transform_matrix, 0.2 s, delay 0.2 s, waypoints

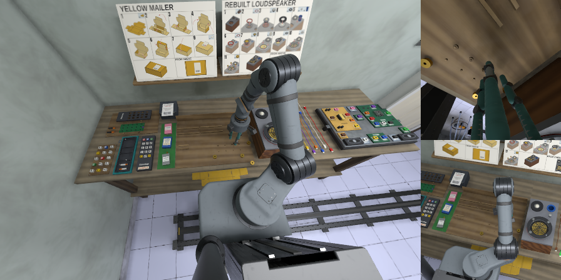R 460 -39 866, -1 0 -100, 100 -5 -1, 46. Base. Camera 9 162 1616, 52 -5 -85, -10 -100 0
matrix: 0.054 0.998 -0.008 0.460 0.999 -0.054 -0.002 -0.039 -0.002 -0.008 -1.000 0.866; gripper: 0.046
base: 0.000 0.000 0.000

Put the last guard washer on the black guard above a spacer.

matrix: 0.051 0.999 -0.002 0.461 0.999 -0.051 -0.002 -0.039 -0.002 -0.002 -1.000 0.842
